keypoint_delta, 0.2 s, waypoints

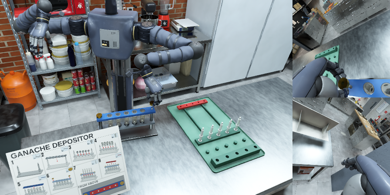R -527 512 1083, 0 100 0, -18 0 -98, 96, tips 15 -12 123, 21 106 124, 4 106 125, -13 107 122, -28 104 102. L 49 711 898, 0 100 0, -70 0 71, 21, tips 15 -29 124, 24 -65 125, 6 -65 125, -10 -43 55, -22 -42 51. Base. Camera 914, 1 60 80, 100 -2 0

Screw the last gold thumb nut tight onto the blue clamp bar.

R499500500t500500500 L499502501511501489492501509t502483495i498510497m500508497r500500500l501501500 B500500500
